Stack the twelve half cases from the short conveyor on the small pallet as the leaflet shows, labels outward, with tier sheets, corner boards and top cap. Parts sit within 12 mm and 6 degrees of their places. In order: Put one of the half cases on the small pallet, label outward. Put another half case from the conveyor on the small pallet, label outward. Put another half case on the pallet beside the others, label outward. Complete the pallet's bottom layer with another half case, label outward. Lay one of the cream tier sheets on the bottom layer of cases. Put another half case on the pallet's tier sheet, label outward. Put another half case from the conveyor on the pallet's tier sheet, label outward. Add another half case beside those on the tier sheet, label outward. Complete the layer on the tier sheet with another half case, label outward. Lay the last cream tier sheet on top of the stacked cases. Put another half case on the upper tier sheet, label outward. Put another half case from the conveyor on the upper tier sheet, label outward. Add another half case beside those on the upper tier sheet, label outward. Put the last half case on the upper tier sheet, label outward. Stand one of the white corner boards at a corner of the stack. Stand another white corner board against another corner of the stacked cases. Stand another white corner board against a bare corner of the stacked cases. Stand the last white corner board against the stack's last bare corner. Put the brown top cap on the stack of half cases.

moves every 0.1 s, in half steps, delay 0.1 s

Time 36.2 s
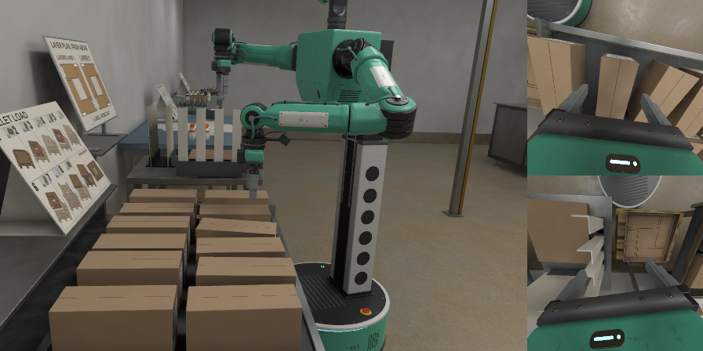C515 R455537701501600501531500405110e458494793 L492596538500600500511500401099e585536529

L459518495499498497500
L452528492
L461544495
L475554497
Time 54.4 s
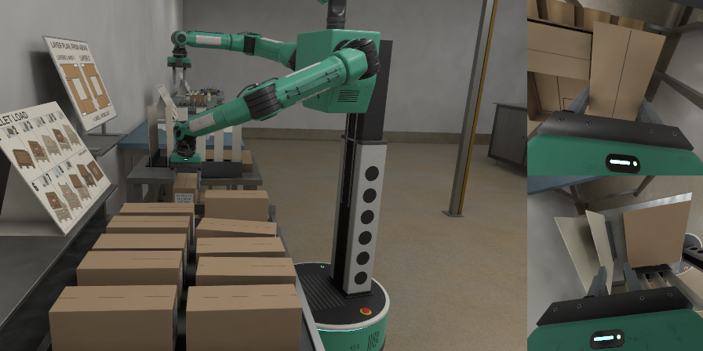C515 R395536783500600500599500511033e482481819 L429623630500600500401500489081e499533578

L512506509
L512516509498502499500
L512530509
L509538506
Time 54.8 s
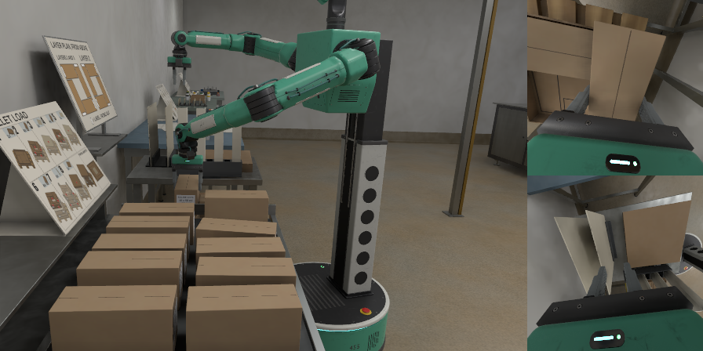C515 R395536783500600500599500511033e482481819 L431625632500600499401500489081e499535579

L506540502
L504534501
L504520500
L504506500
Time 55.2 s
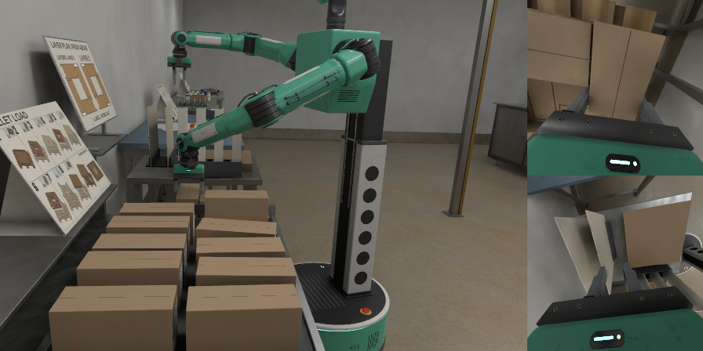C515 R395537783500600500599500511033e482481819 L431636633500600499401500490081e500541583

L504498500
L502498501
hold
hold
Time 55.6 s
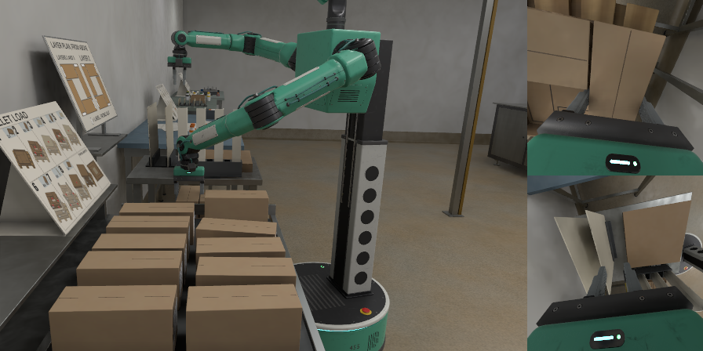C515 R395536783500600500599500511033e482481819 L432636633501600499401500490081e500541584

L503500499502500501519
hold
L503498499
L503494499
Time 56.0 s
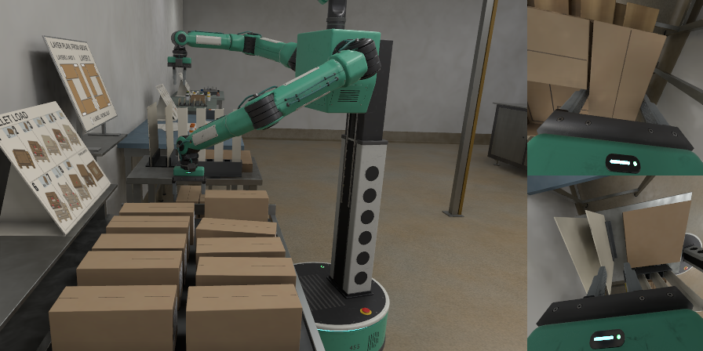C515 R395537783500600500599500511033e482481819 L432636633500600499401500490100e500541584

L503484499e494488500
L503470499
L503442499
L503416497500498500500
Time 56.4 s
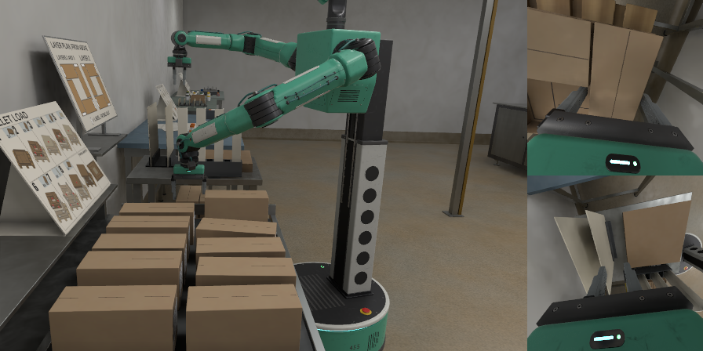C515 R395536783500600500599500511033e482481819 L432633633500600499401500490100e499539583

L507398488500496500500
L514396475500492500500e503444454
L522412449500486500500e518448438
L534438425500478500500e532462431
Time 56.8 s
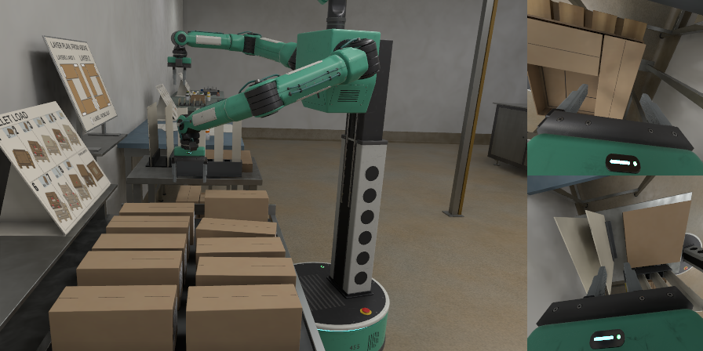C515 R395536783500600500599500511033e482481819 L433614631500600499401500487100e500529573

L544462399500470500500
L552478385501464498500
L555488378501462498500
L554490375500462500500e575484424
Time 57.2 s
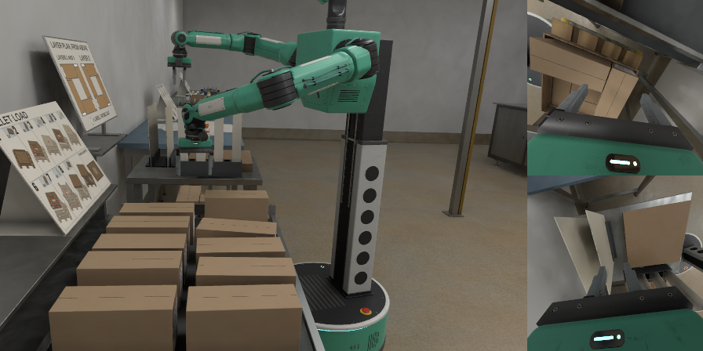C515 R395536783500600500599500511033e482481819 L441605612500600499406499467100e511522556

L554490375500462500500e577484431
L555488378500462500500e578484438
L556488376501462498500e583482442
L556488374501462498500
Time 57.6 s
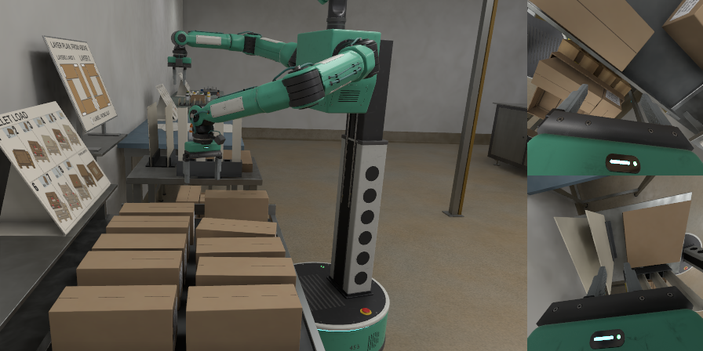C515 R395536783500600500599500511033e482481819 L452603586500600499419499442100e528519540

L553488377500462500500
L554490375500462500500
L553490377500462500500e577482468
L555490378500462500500e570482474
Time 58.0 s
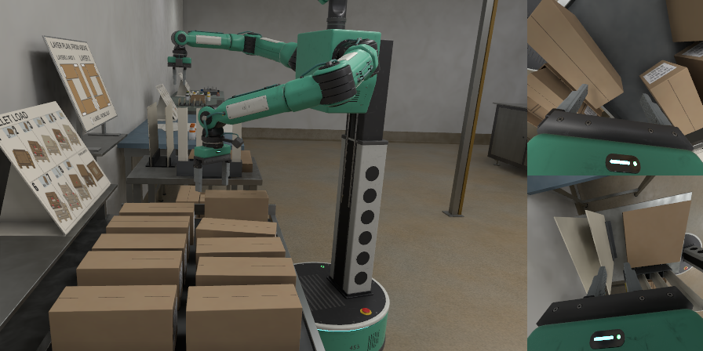C515 R395536783500600500599500511033e482481819 L463600559500600499438500421100e547516530

L555488378500460500500e566484479
L555490378500462500500e558488484
L554490375500462500500e555486487
L552488381500464500500
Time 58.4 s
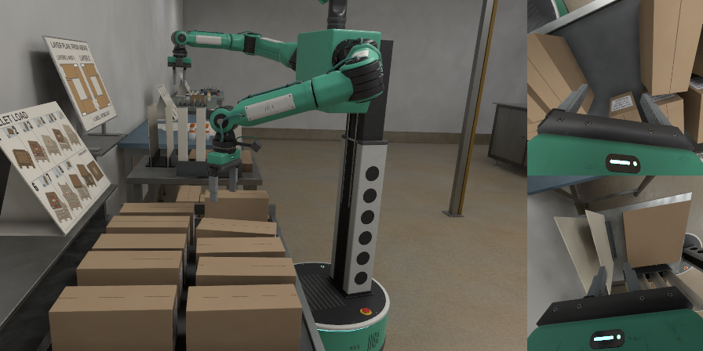C515 R395536783500600500599500511033e482481819 L475598533500600500463500407100e562512525

L546488394500466500500
L539492412500472500500
L529494436498480499500
L518494460498488499500
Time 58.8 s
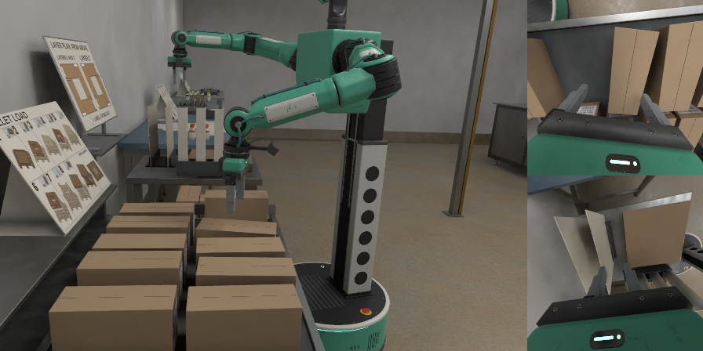C515 R395536782500600500599500511033e482481818 L484597510500600500487500401100e571510523

L509496482500494500500
L504498495
hold
hold
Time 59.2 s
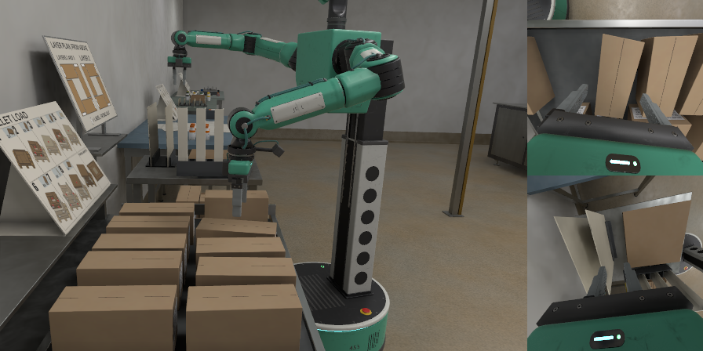C515 R395536782500600500599500511033e482481818 L487596505501600500493500400100e573510523

hold
hold
L501498503
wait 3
L500512500
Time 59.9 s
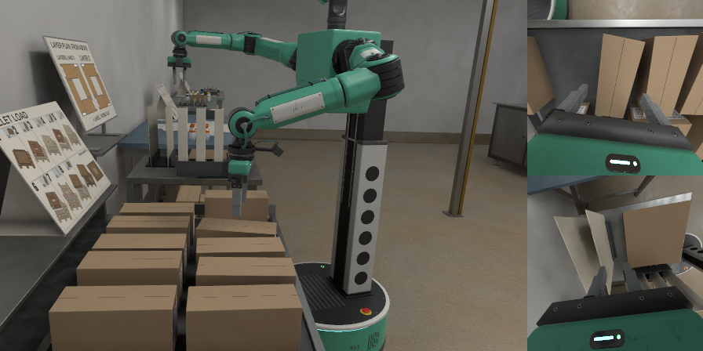C515 R395536782500600500599500511033e482481818 L487596505501600500493500400100e573510523

L498526499
L497546501498500499500
L498560499
L500564500e469524507
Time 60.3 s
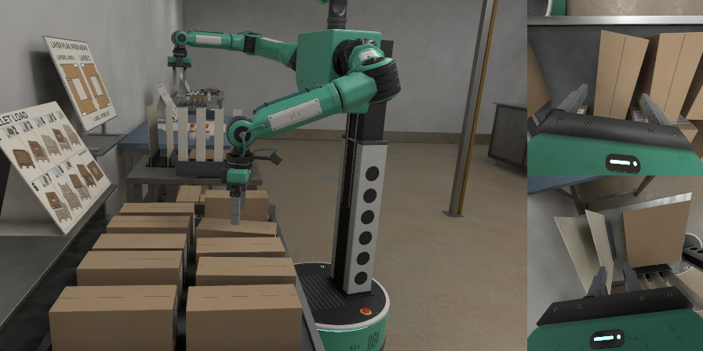C515 R395536783500600500599500511033e482481818 L486603505501600499493500400100e571512524

L500558500e476520508
L500542500e478516506
L502528501
L503512499
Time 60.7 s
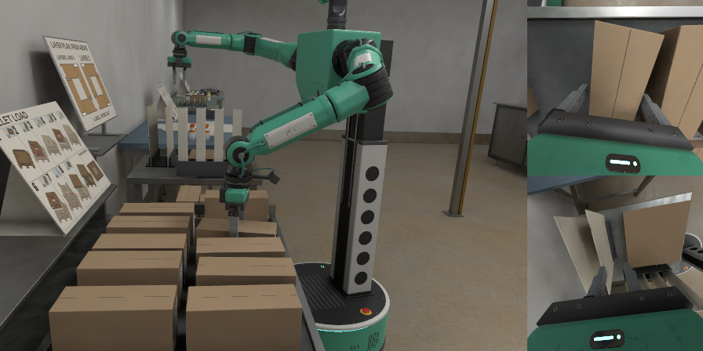C515 R395536782500600500599500511033e482481818 L486614505501600499492499400100e566517525

hold
L501498503
L501496503500500500467
hold
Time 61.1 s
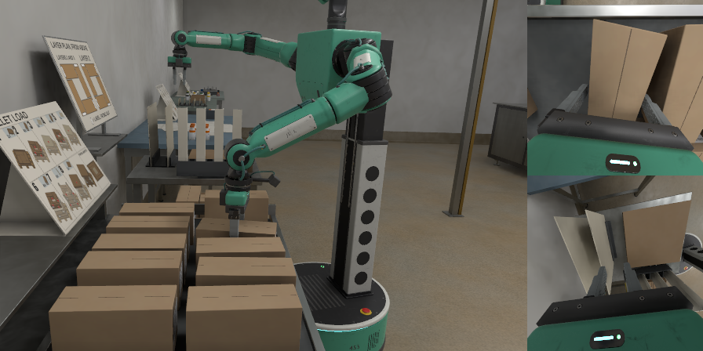C515 R395536782500600500599500511033e482481818 L486616505501600499492499400100e565517525

L502498501
hold
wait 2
L502484501
L502466501
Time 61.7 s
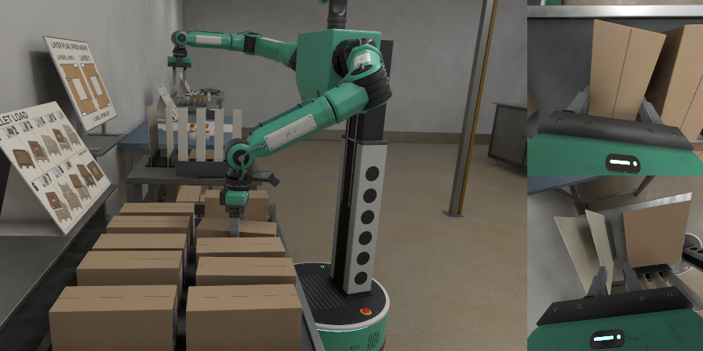C515 R395536782500600500599500511033e482481818 L486615505501600499492499400081e566517525

L501432498
L502402501
L500386511499504502500
L496386526499512502500
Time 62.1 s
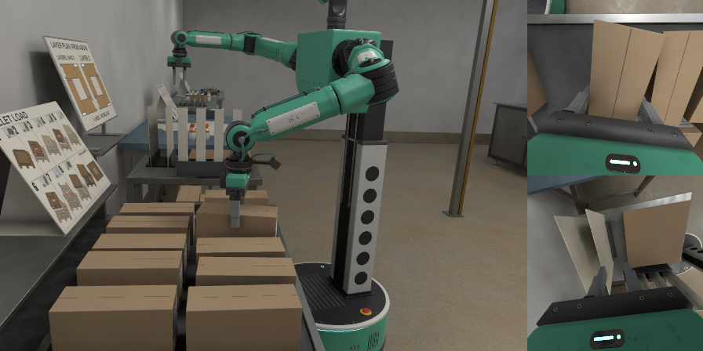C515 R395536782500600500599500511033e482481819 L486601505501600499492499400081e569513524

L486410551500524500500
L479436574500536500500e492482499
L473464601500550500500e476490501
L467482620500560500500e466500504
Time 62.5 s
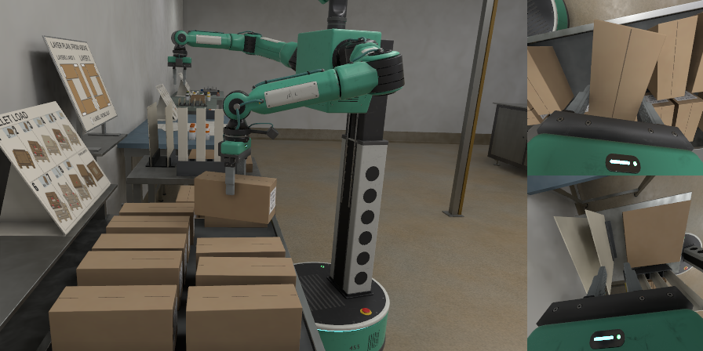C515 R395536782500600500599500511033e482481818 L481585520501600499466499406081e572507523

L467494631500564500500e452506507
L466494635502566501500e447508509
L467496633502566501500e435506513
L467496633500566500500e429510517
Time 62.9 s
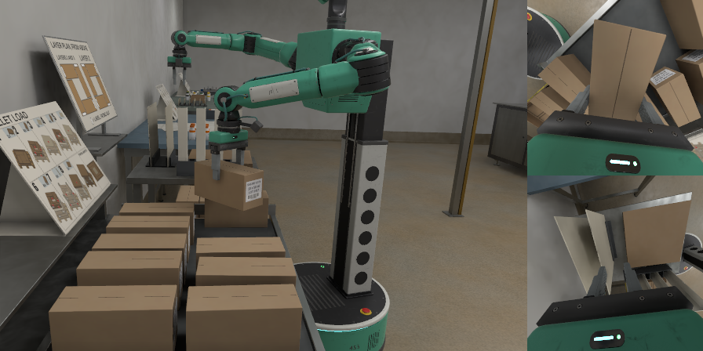C515 R395536782500600500599500511033e482481819 L475585544501600499431500428081e565508524

L467496631500566500500e423510521
L467496633502566501500e416510527
L467496631502564501500e411512534
L467494631499564502500e409510539
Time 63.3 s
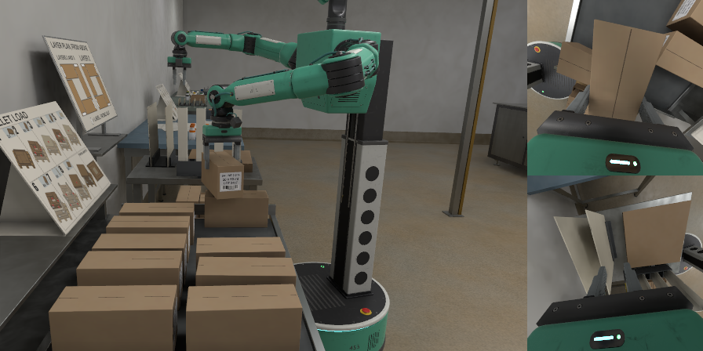C515 R395536782500600500599500511033e482481819 L466586575500600499403500475081e545510530

L468496629499564502500e406510547
L467496631502566501500e403506554
L467498631502566501500
L466496629500564500500
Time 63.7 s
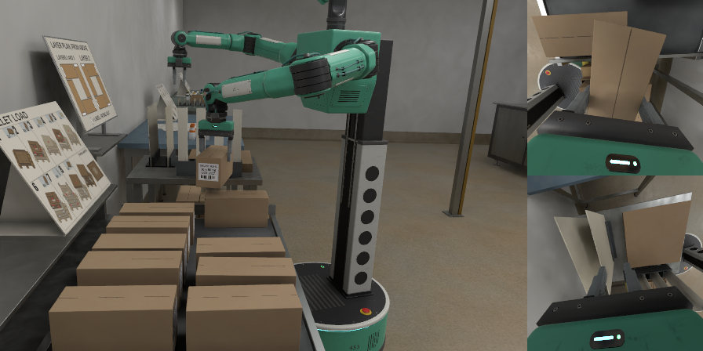C515 R395536783500600500599500511033e482481819 L459586600500600499402500518081e530512538

L468496629500564500500
L467494631502566501500e410506585
L468496629501566503500e414502593
L468494629501564503500e421502598
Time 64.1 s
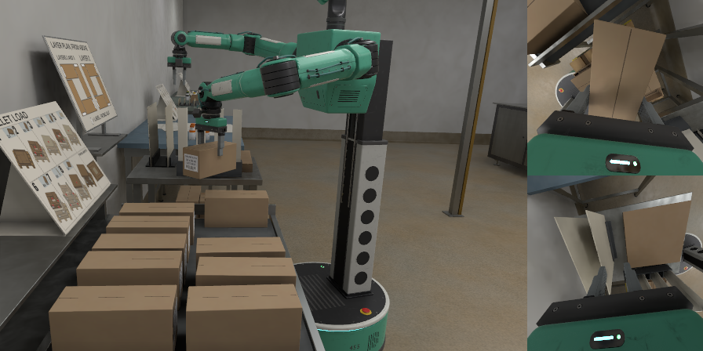C515 R395537783500600500599500511033e482481819 L451587628500600500421500562081e511514554

L468496629502564501500e427504604
L468496629502564501500e432506611
L470502619499560502500e444508609
L474508608501556503500e454510605
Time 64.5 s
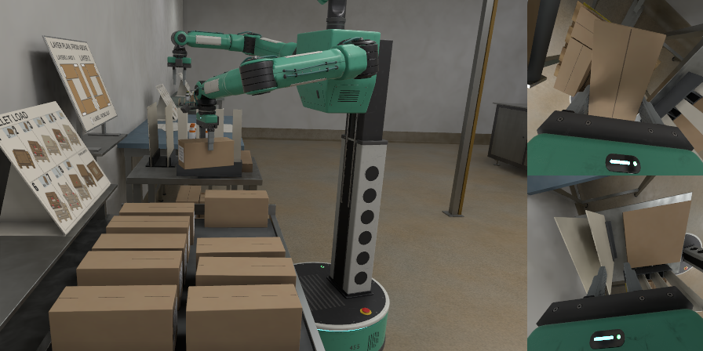C515 R395537783500600500599500511033e482481819 L444588656500600500459500591081e495515575

L479524586501544503500e470520587
L485540561501530503500e481528570
L494562532500516500500e494538549
L498574510500506500500e503544531
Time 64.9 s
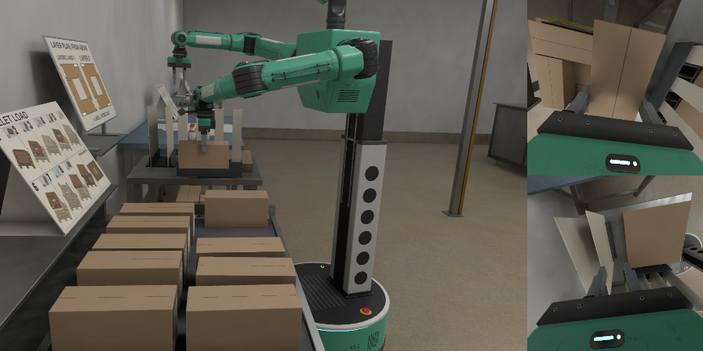C515 R395537783500600500599500511033e482481819 L439597673500600500488500599081e488520596

L501582498e505546526
L502582494e508548523
L504572495e509544521
L506562496e506538522
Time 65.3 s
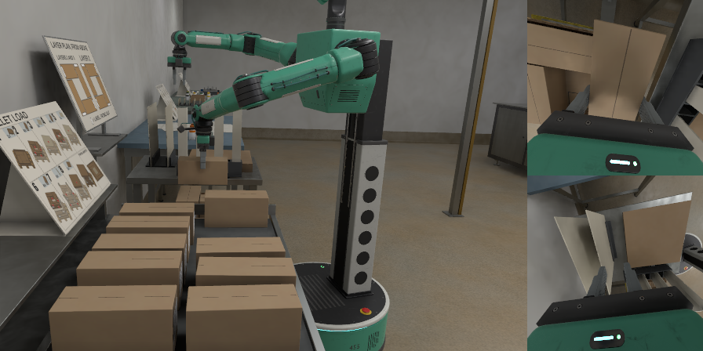C515 R395536783500600500599500511033e482481819 L439613673500600500489500599081e489528599

L503542497e504524517
L503524497
L501508496
hold
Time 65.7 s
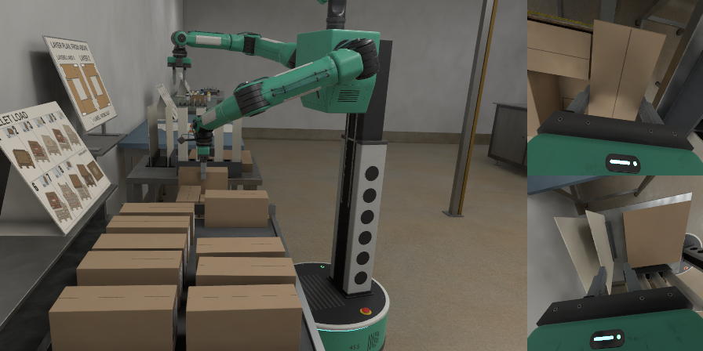C515 R395537783500600500599500511033e482481819 L439623673500600500489500599081e490534602

hold
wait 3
L504492495
hold
hold
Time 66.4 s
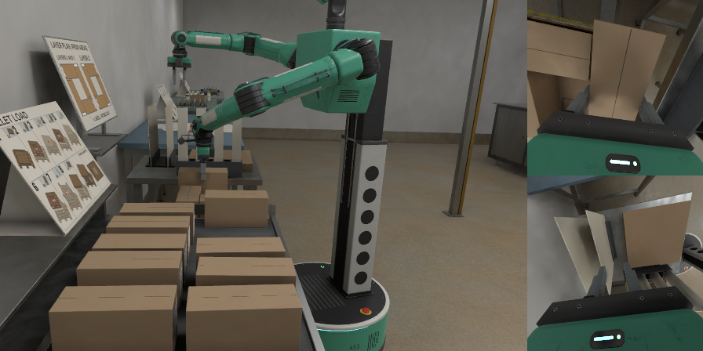C515 R395537783500600500599500511033e482481819 L439623673500600500488500599081e491534602

hold
L507494498500502500500
L510498496
L512508492499502502500
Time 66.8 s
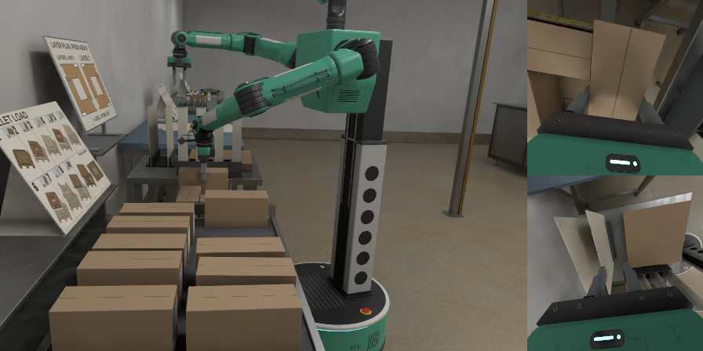C515 R395537783500600500599500511033e482481819 L440623672500600500489500599081e491534601

L513518490
L513528494
L510538496
L505538498
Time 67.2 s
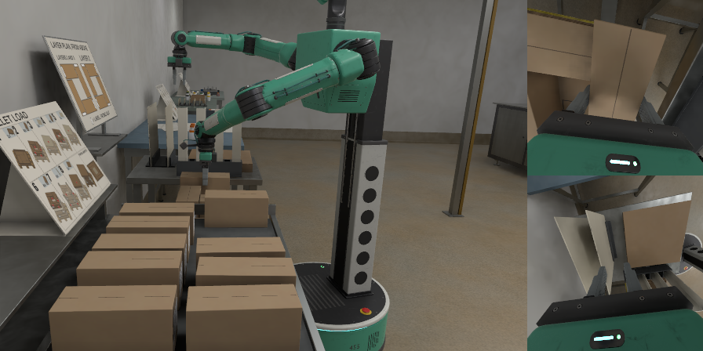C515 R395536783500600500599500511033e482481819 L442629671499600500490500599081e492536601

L503530497
L504518500
L503508497
hold
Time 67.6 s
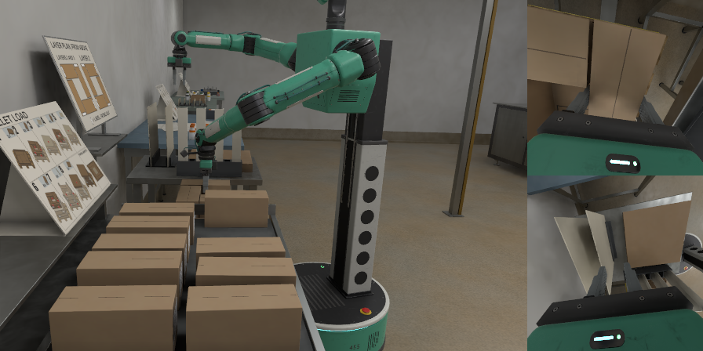C515 R395537783500600500599500511033e482481819 L442636671499600500490500599081e493541603

hold
L503496499
L503496499499500502500
hold
L503500499499500502519
hold
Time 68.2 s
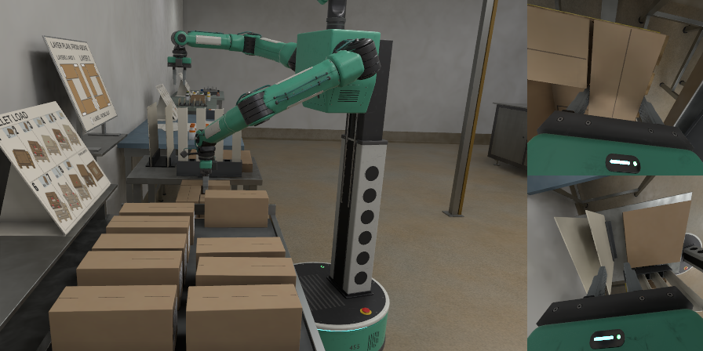C515 R395537783500600500599500511033e482481819 L442636671500600499490501599082e493541603

L504498500
L503496499
L501494498
L503484499
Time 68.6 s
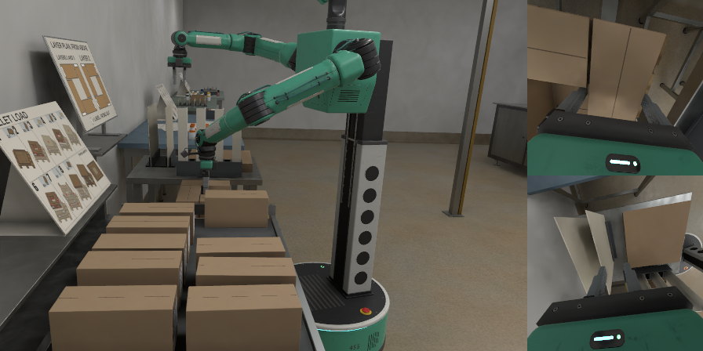C515 R395536783500600500599500511033e482481819 L442636671499600499490501599100e493541603

L503470499
L505446493e490468481
L508426484e490456466
L516420465e495452447
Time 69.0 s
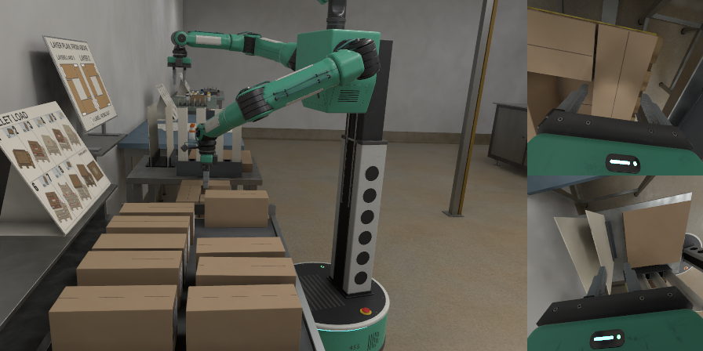C515 R395536783500600500599500511033e482481818 L443628670499600499490501599100e492538601

L523424442e505452429
L532438414
L540456393
L547468381
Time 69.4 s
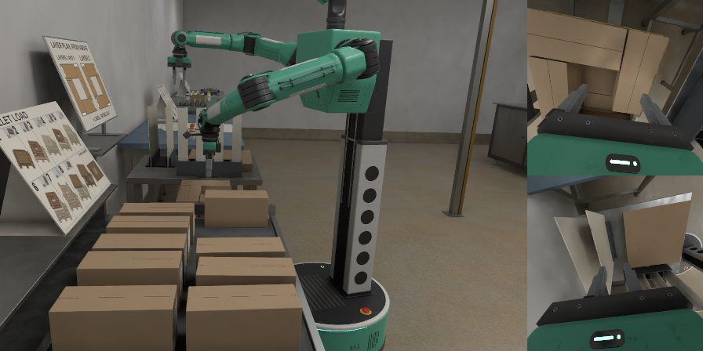C515 R395536783500600500599500511033e482481818 L448614656498600499490501599100e494527585

L549472375
L550474374e563464396
L548474373
L547474375
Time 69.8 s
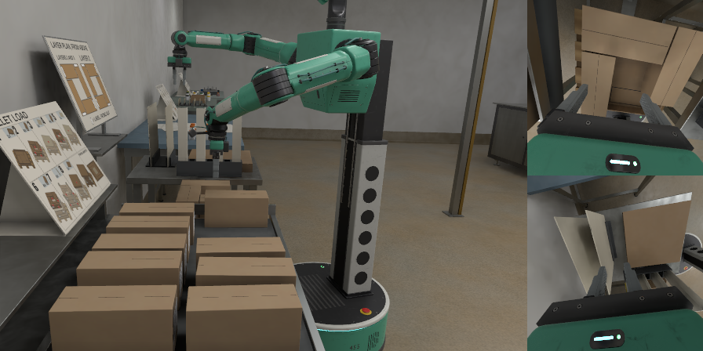C515 R395536783500600500599500511033e482481819 L457608630498600499490501599100e506521561

L550474374
L549474375
L549474375e590468430
L549474377e594466436
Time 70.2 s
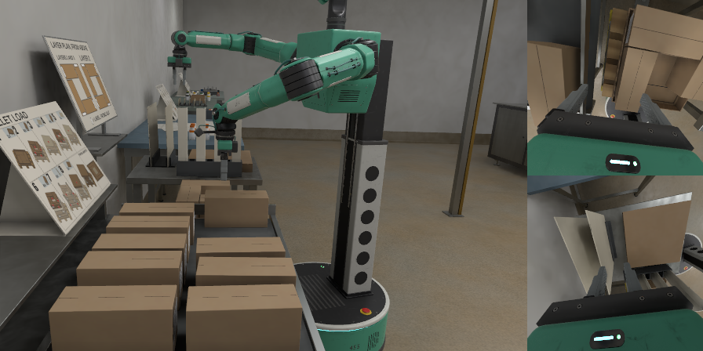C515 R395536783500600500599500511033e482481819 L469602601499600499490501599100e529512538

L546474378e595470445
L541478391e586474457
L536482409
L525486437
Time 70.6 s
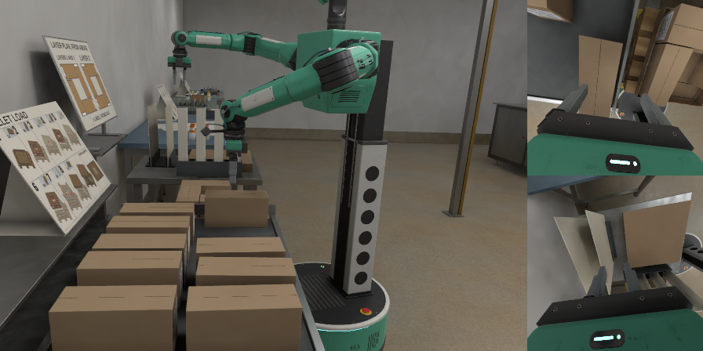C515 R395536783500600500599500511033e482481819 L476597580499600500490500599100e545508530

L516490459
L508494480
L505498493
hold
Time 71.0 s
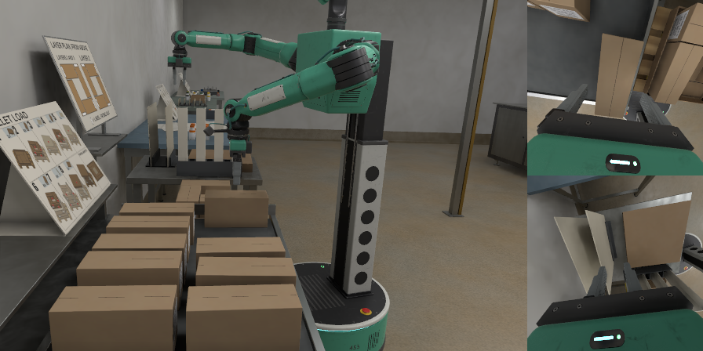C515 R395536783500600500599500511033e482481818 L479596572499600499490501599100e553506527

hold
hold
hold
L502500501
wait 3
L503512499
L504526500
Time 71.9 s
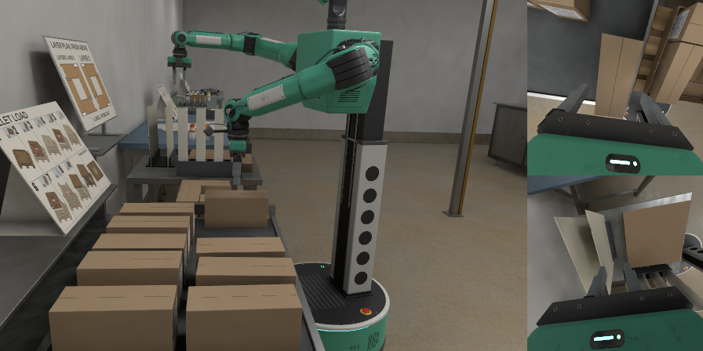C515 R395536783500600500599500511033e482481818 L479596573499600499490501599100e553506527

L504546500
L505560498500498500500
L504566500
L504560500500500500500
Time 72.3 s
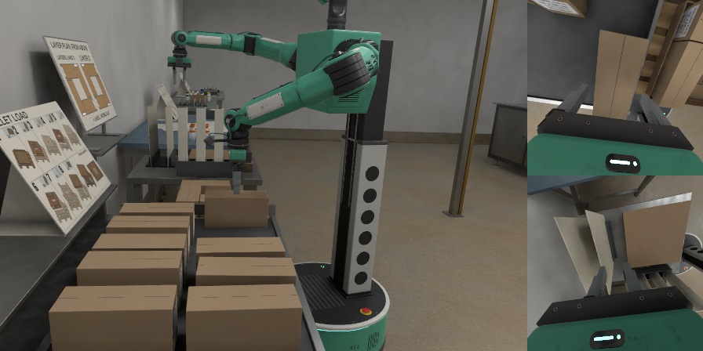C515 R395536783500600500599500511033e482481818 L480605572500600499489501599100e551510528

L503544499
L503528499500500500500
L502512501
hold
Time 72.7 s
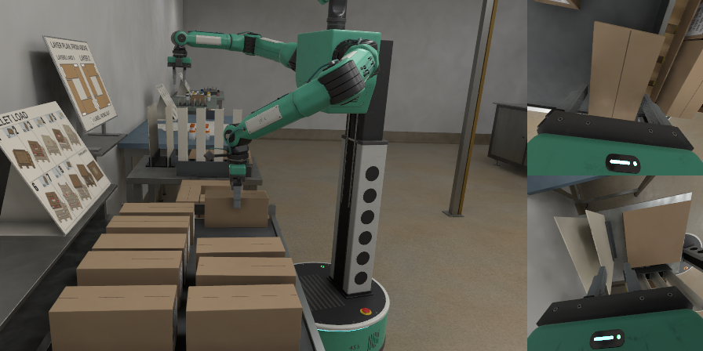C515 R395536783500600500599500511033e482481818 L480615572500600499489501599100e549515529

hold
L503498499500500500467
hold
hold
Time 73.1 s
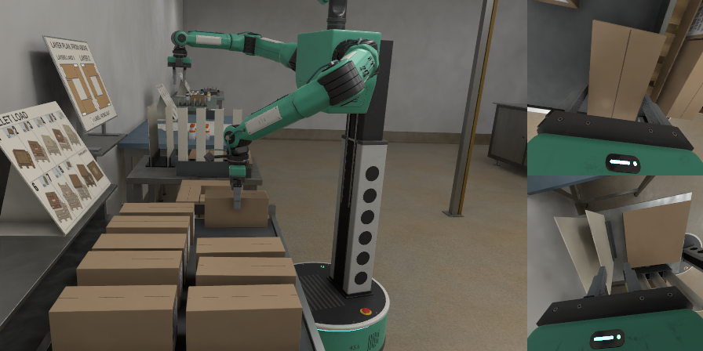C515 R395536783500600500599500511033e482481818 L480616573500600499489501599091e549515529

hold
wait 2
L502484501e496490500
L502466501e501480496
L500432500e510466491
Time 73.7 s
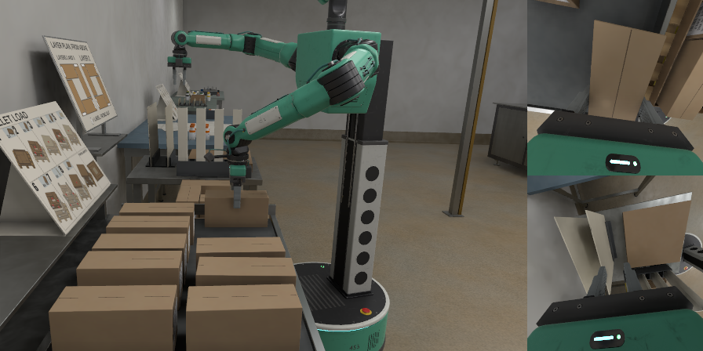C515 R395536783500600500599500511033e482481818 L480615573501600499489501599081e548514529

L502402501
L502386512499494502500
L502390527500488500500
L501416552500474500500
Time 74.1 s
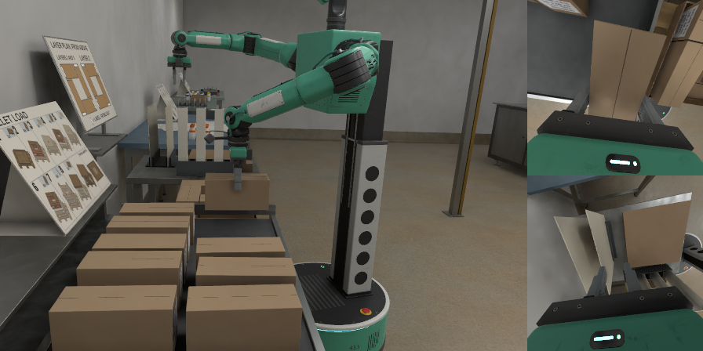C515 R395536783500600500599500511033e482482819 L480596574500600499486501599081e552505527

L501448578500462500500
L503480607500448500500e435502524
L504500626500438500500
L505510635502436501500
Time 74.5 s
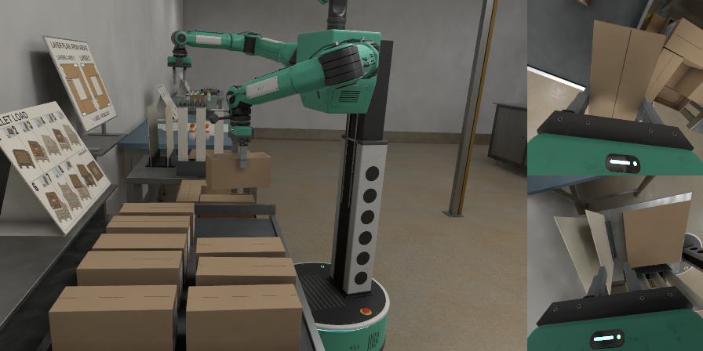C515 R395536782500600500599500511033e482482818 L480587589501600499461501592081e545504529

L506514638502434501500
L506514638502432501500
L507514634501434498500e406544575
L506514636503432499500e408544586
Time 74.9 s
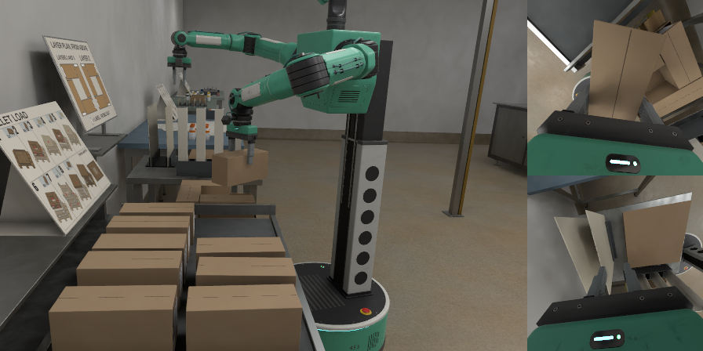C515 R395536783500600500599500511033e482481819 L481592621500600499418501557081e520515545

L505514633502434501500
L507518630502436501500
L505522618500440500500
L505534597501452498500
